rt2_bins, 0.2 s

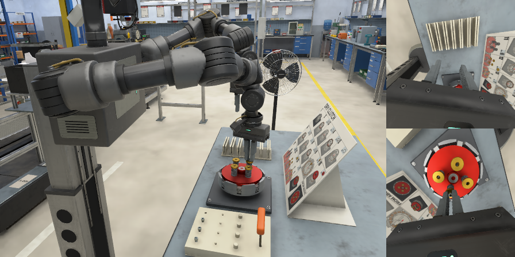R 541 19 134, 0 0 -100, -90 43 0, 9. L 520 277 223, 0 0 -100, 90 -43 0, 46. Base. Camera 493 -869 575, -15 92 -36, 99 15 -2

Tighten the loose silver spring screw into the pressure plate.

0 127 128 128 129 128 36 254 128 128 128 128 128 128 149 128 128 128
